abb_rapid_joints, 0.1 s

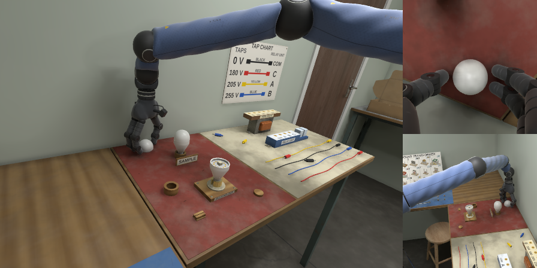R joints 100 1 -127 51 -67 30 48, 999 -3 24, -1 -1 -100, -9 100 -1, 67, tips 0 -46 176, 15 44 178, -15 44 178. Torso joints 642. Base. Camera 432 504 405, 50 -78 -39, -81 -58 12
MoveAbsJ [100.1,0.7,-127.0,50.8,-66.7,30.2,48.0], vmax, fine, tool0;
g_MoveTo 67.0;
Set_thumb [0.0,-45.6,176.4];
Set_index [15.2,44.0,177.9];
Set_middle [-15.2,43.8,177.9];
Set_torso [641.5];
Set_base [0.0,0.0,0.0];

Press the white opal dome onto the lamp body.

MoveAbsJ [100.0,0.8,-126.5,50.8,-67.0,29.8,47.8], vmax, fine, tool0;
Set_thumb [0.0,-45.5,176.4];
Set_index [15.2,44.4,178.0];
Set_middle [-15.2,44.1,177.9];
Set_base [0.1,0.0,0.0];
